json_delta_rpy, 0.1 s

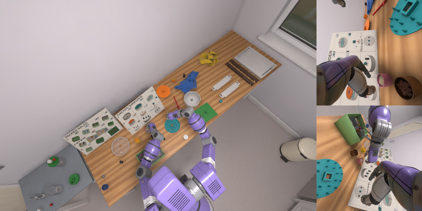R 570 -327 187, 58 -10 -81, 17 98 0, 32, tips 16 14 124, 15 79 126, 6 44 74, -10 40 66. L 621 -101 87, 41 51 -76, -76 65 2, 15, tips 15 -26 124, 15 -68 126, 7 -44 74, -10 -41 66. Base. Camera 202 -55 1471, 36 -17 -92, -61 -79 -9

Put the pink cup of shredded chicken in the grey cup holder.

{"left": {"position": {"x": 2.0, "y": -0.9, "z": -2.8}, "rotation": {"roll": 0.3, "pitch": -0.6, "yaw": 0.6}}}
